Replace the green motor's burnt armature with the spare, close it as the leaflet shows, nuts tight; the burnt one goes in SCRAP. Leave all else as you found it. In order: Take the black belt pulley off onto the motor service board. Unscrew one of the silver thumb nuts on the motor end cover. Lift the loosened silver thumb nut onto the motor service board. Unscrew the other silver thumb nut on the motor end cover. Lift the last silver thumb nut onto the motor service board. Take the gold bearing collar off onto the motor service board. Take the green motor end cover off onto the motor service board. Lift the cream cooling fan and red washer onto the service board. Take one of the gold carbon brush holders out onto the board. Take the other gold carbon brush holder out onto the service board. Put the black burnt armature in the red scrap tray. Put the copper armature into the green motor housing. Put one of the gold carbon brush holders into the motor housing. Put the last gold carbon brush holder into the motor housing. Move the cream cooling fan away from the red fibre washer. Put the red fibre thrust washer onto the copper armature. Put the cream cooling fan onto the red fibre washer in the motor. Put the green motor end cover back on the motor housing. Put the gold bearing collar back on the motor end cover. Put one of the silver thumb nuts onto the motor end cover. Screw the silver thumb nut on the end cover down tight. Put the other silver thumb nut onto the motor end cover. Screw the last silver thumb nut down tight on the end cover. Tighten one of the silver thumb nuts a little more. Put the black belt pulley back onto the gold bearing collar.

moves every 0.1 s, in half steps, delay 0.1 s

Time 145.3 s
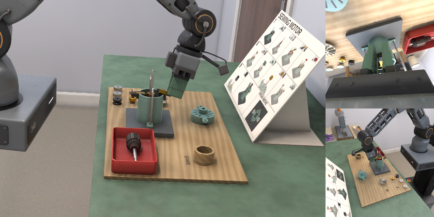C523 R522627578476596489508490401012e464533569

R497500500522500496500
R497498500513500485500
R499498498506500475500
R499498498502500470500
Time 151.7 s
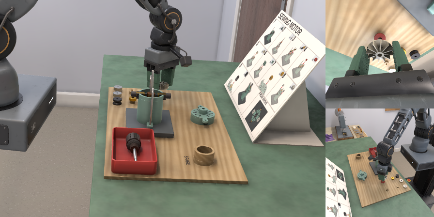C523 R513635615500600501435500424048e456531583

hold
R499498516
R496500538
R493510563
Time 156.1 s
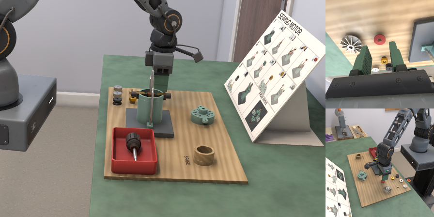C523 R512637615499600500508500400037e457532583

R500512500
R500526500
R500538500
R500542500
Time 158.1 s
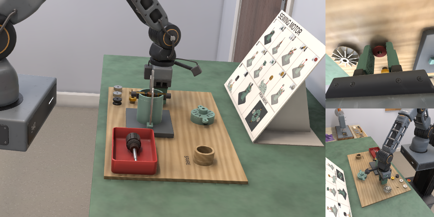C523 R512646615499600500508500400027e460536585

R499418486487500500500
R495408471484500499500
R493410458484500499500
R492418443483500501500
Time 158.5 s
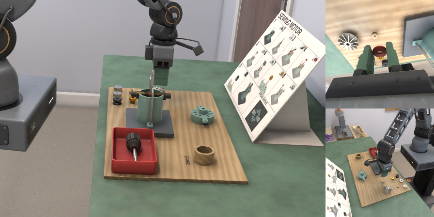C523 R512629612500600492508492401027e453529582

R489426430482500499500
R488436419482500499500
R487448411482500499500
R486464407483500501500
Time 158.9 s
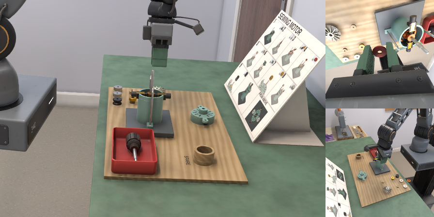C523 R510613598501598480508480402027e444521575

R485476408484500499500
R488492429487500500500
R493504452490500500500
R497506477
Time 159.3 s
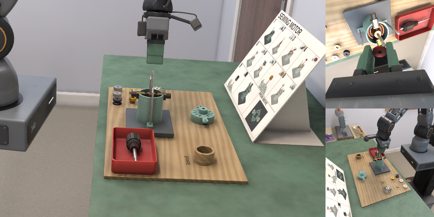C523 R507608579502595469508469405027e438517568

R500502493
hold
hold
R500506500
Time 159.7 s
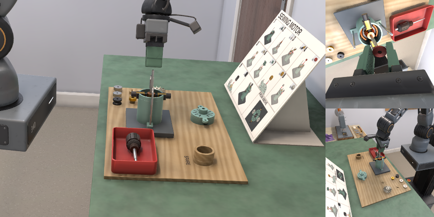C523 R507608577502595468508468406027e438517568

R499512498
R500516500
R498518501
R500518503
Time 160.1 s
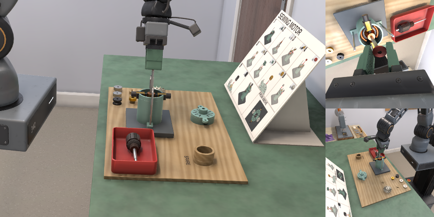C523 R507611577502595468508468406027e440517568

R500518503
R500516503
R500514500503500500500
R500508500516500501500
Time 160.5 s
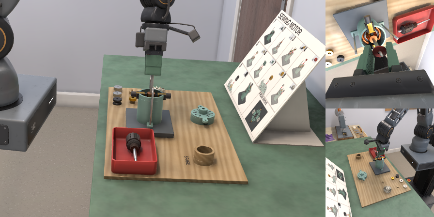C523 R507614577502595468508468406027e441518569

R499504498530500502500
R500502497537500502500
R500502497537500502500
R500504497528500501500
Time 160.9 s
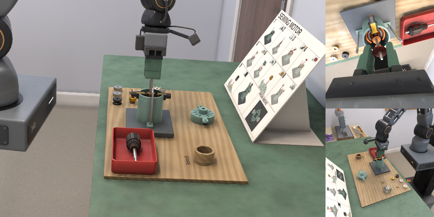C523 R507616577501599485508485401027e440517566

R502504499518500501500
hold
R500500500503500500500
hold
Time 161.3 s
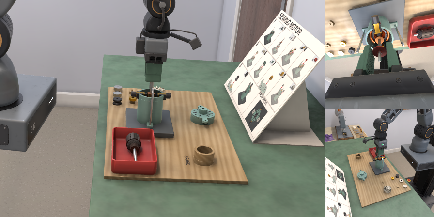C523 R507616577500600500508500400027e440517563

hold
R500512500
R500526500
R500536500
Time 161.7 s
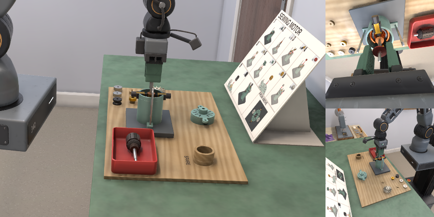C523 R507617577500600501508501400027e440517563

R500538500
R500530500
R500520500
hold
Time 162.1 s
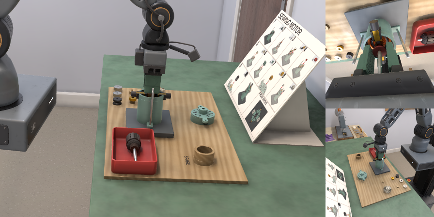C523 R507624577500600501508501400027e444519564

hold
hold
R500500500500500500511
hold
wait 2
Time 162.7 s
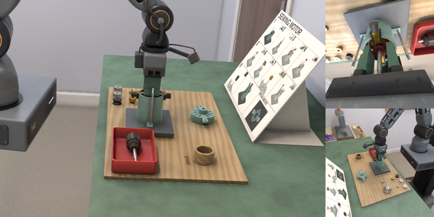C523 R507625577500600501508501400027e445519564

hold
hold
R500490500
R500472500
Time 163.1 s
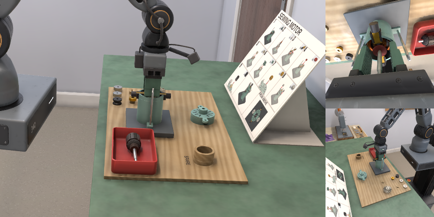C523 R507626577500600501508501400038e445519564

R500444500
R500418500
R500416513500506500500
R502432536500516500500
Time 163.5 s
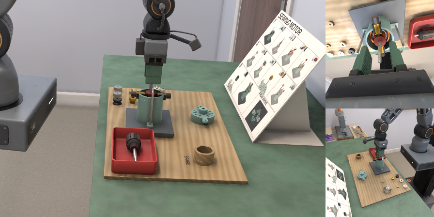C523 R507614577500600501508501400038e438516563

R507460565500526503524
R508488590500532503500
R508510605500534500500
R507524608502534499500
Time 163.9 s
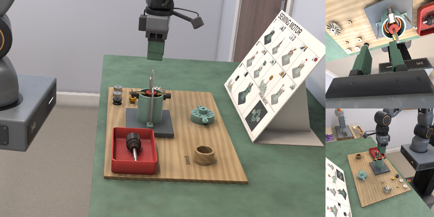C523 R508605593499600500488500401038e438517568

R509536604502534499500
R510546598500534500500
R509556597500534500500
R507564591502534499500
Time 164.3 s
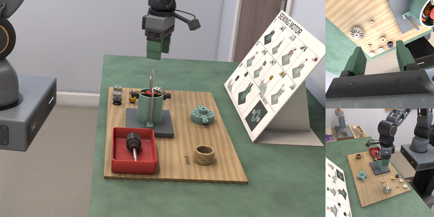C523 R509612612499600500466500406062e444521576

R507574581502534499500
R506582566502532499500
R505580546502528499500
R502564526503522500500
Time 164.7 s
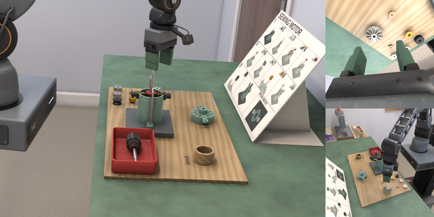C523 R511627629499600500444499417062e453531588

R502540509503512500500
R501518502
hold
R499500498500500500500
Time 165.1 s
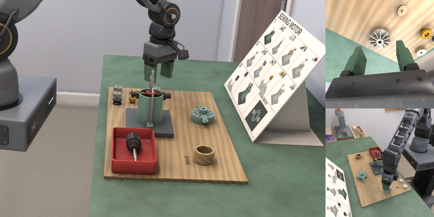C523 R511636633499600501436500424062e456536591

hold
hold
R500512500
R500526500
R502538499
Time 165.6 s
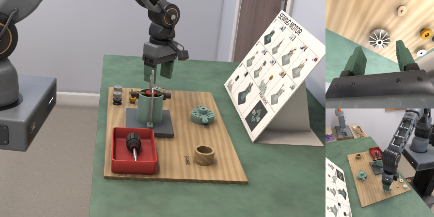C523 R511637632499600501435500424062e457536592

R502542499
R500534500
R500520500
R500508500
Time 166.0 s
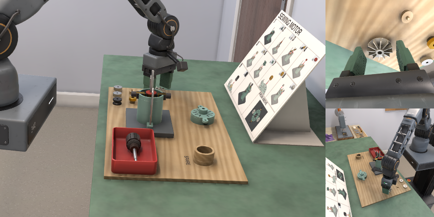C523 R511645632499600500435500424062e459540593

hold
hold
R499500498499500498481
hold
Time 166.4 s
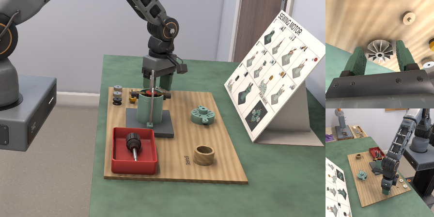C523 R511646632499600501435500424062e460541594

hold
hold
hold
hold
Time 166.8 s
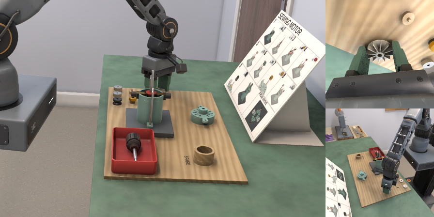C523 R511646632500600500436500424047e460541594

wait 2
R500482500
R500460497
R499434486498500501500
R498418471496500501500
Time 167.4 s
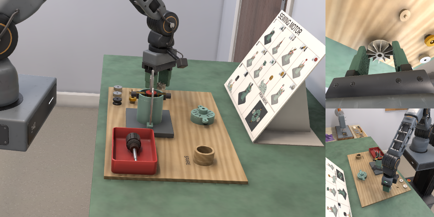C523 R511641632500600500436500424047e458539593

R496412452494500499500
R494418436494500499500
R494426424496500501500
R494434416496500501500
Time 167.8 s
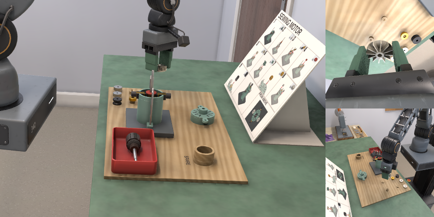C523 R510623621500600497436498424047e451528585

R493444409494500499500
R491450403493500500500
R492456400493500500500
R493464399
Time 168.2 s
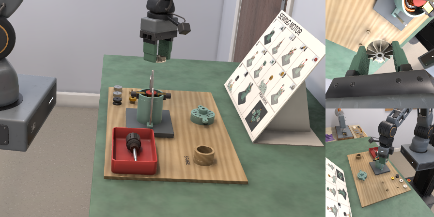C523 R508610599501600493436495424047e441518571

R492476398494500499500
R493486402494500499500
R495502425496500501500
R497514454496500501500
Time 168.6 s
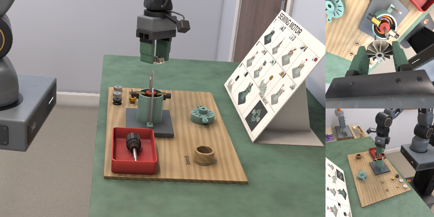C523 R507606580501600491436494424047e435515564

R500514480
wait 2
R500500500
hold
R500506500
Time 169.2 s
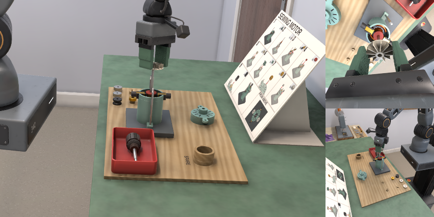C523 R507608577501599489436492424047e436515564

R500512500
R500516500
R500516500
R500518503
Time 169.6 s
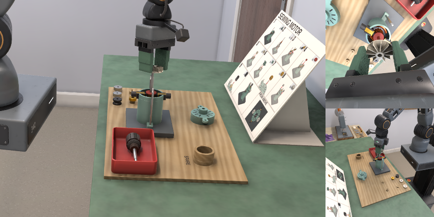C523 R507611577501599489436492424047e437516564

R500518503
R500516503
R500512500
R500508497507500500500
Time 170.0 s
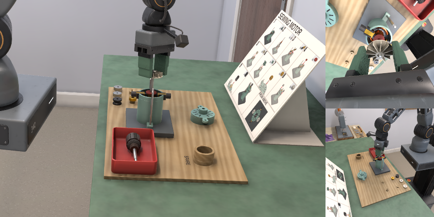C523 R507614578501599489436492424047e439517565

R500506497513502500500
R500504497514502502500
R502502499514500502500
hold
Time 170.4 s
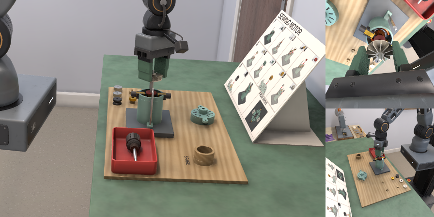C523 R507616577500600498435498424047e439517564

R499500498
hold
hold
R500512500
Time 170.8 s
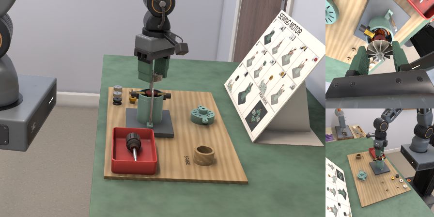C523 R507616577500600500435500424047e439517563

R500524500
R500534500
R500538500
R500530500
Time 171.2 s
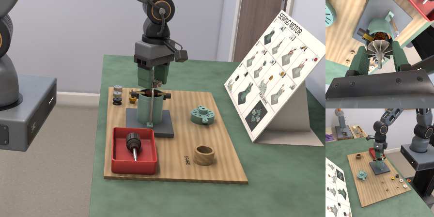C523 R507622577500600500435500424047e443518564

R500520500
R500508500502500499500
hold
hold
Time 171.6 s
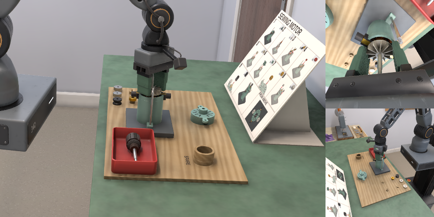C523 R507625577500600500435500424047e444519564

R500500500500500500514
hold
hold
hold
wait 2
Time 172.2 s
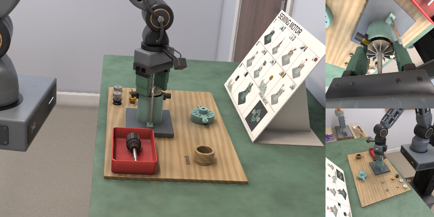C523 R507625577500600500435500424061e444519564

R500496500
R500480500
R500460500
R500430500500498500500
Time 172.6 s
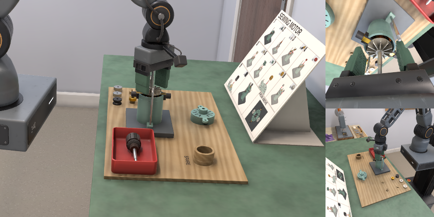C523 R507622577500600500435500424061e443518564

R506408501500494500500
R526410510500482500500
R550428522500470500474
R576462533500462503500
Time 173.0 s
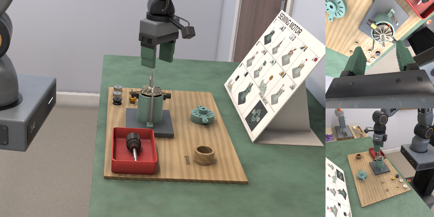C523 R511604579501600501443501418061e436515563

R590496539500460503500
R595532541500462500500
R589554537500462497500
R578570533502460499500
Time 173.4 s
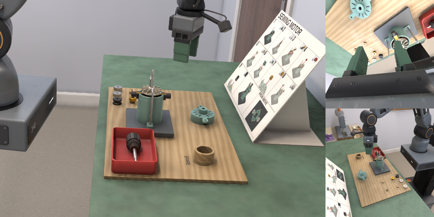C523 R529605587499600500468500405050e450523567

R568584529500460500500
R550596522500462500500
R534598514500464497500
R519580508500472497500
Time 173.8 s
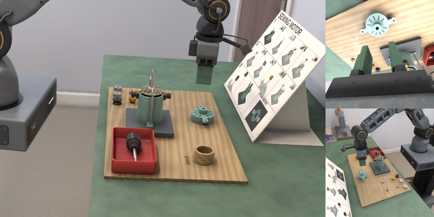C523 R542623592498600500496500400035e466537572

R508556504502480499500
R501530502
hold
hold
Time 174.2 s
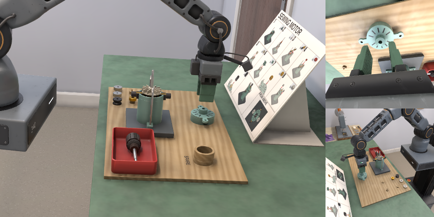C523 R543633593499600501508501400035e471543573

hold
R500512497
R500526497
R500540500
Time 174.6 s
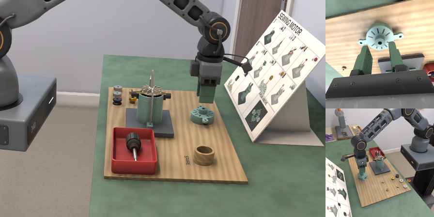C523 R543635593499600501508501400035e472544573

R500542500
R500534500
R500520500
R500508500
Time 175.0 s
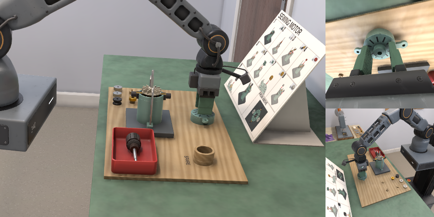C523 R543642593499600501508501400035e474548574

hold
hold
R500500500499500498479
hold
hold
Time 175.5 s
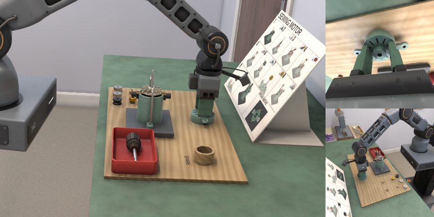C523 R543643593500600501508501400035e474548574

hold
hold
hold
hold
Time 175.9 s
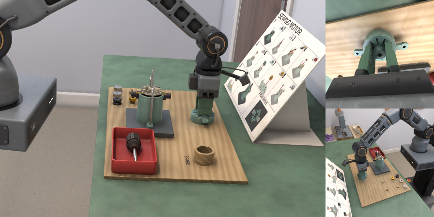C523 R543643593500600500508500400023e474548574

hold
R499482498
R496462498
R489434496498500501500
R481414492497500500500
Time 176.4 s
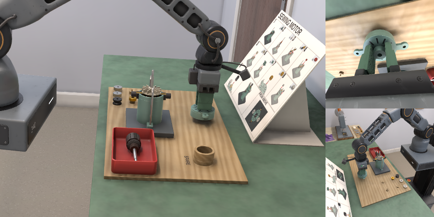C523 R543637593500600500508500400023e473545573

R468404484496500501500
R455406481496500501500
R447412477496500501500
R439418474496500501500
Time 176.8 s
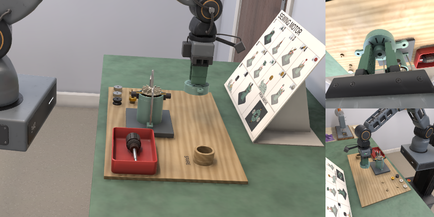C523 R535618589500600498508498400023e463533571

R431424470496500501500
R424432467496500501500
R418444465496500501500
R418462465496500501500
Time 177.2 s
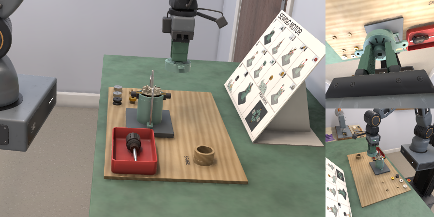C523 R520602583501600495508495400023e447521567

R432494471
R451524479497500500500
R474540490
R492538496
